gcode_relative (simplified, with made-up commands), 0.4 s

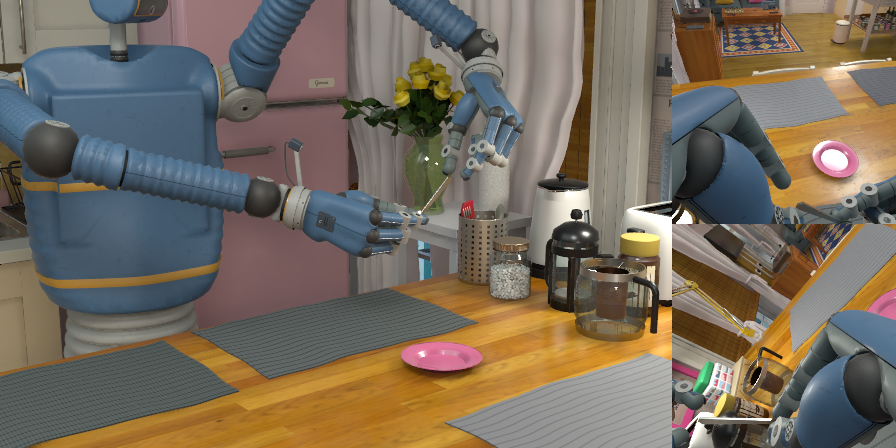R 654 475 209, -10 99 -14, 97 6 -23, 0, tips 27 61 197, 31 87 200, 11 72 102, -18 68 90. L 649 583 308, 6 -52 -85, -97 -23 7, 12, tips 27 -48 198, 29 -102 200, 11 -70 120, -18 -65 107. Camera 2398 -383 627, -91 36 -22, 37 93 -1

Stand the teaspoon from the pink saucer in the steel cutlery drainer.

T1 G91 G1 X0.0 Y-0.3 Z0.1 A0.0 B0.0 C0.0 S0.5
T2 G91 G1 X-0.3 Y-12.0 Z-12.2 A-0.6 B0.7 C1.0 S4.7
T2 M100 (thumb) 0.1 -1.2 -0.6
T2 M100 (index) 0.0 2.8 -0.4
T2 M100 (middle) -0.9 0.0 -0.2
T2 M100 (ring) -0.5 0.0 0.1
